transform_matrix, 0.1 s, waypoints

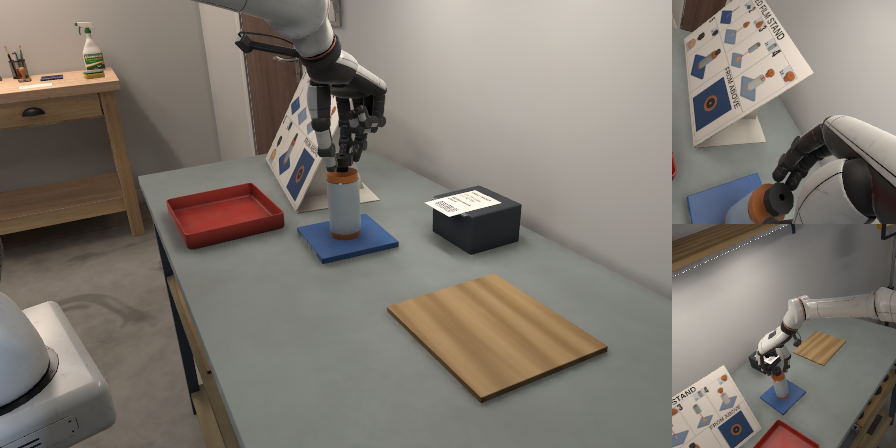R 661 -26 991, 0 -1 -100, 93 38 -1, 45, tips 21 33 176, 33 100 178, 9 100 178, -14 57 94, -30 56 84. Base. Camera 88 -764 1271, 55 73 -41, 78 -62 -6
matrix: -0.377 0.926 -0.003 0.661 0.926 0.377 -0.010 -0.026 -0.008 -0.007 -1.000 0.991; gripper: 0.045; thumb: 0.021 0.033 0.176; index: 0.033 0.100 0.178; middle: 0.009 0.100 0.178; ring: -0.014 0.057 0.094; little: -0.030 0.056 0.084
base: 0.000 0.000 0.000

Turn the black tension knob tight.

matrix: -0.617 0.787 -0.006 0.661 0.787 0.618 0.000 -0.026 0.004 -0.005 -1.000 0.991; thumb: 0.022 0.033 0.176; index: 0.034 0.100 0.178; ring: -0.014 0.057 0.093
base: 0.000 0.001 0.000
